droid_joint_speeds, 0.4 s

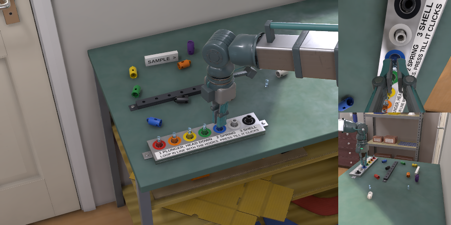R joints 34 78 71 71 0 -78 120, 537 -329 49, 0 0 -100, -43 90 0, 7. Torso joints 695. Base. Camera 742 738 1059, -5 -74 -67, -99 11 -5

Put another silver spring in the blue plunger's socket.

[0.00, 0.00, 0.000, 0.000, 0.00, 0.00, 0.00, 0.83, 0.000, 0.000, 0.000, 0.000]
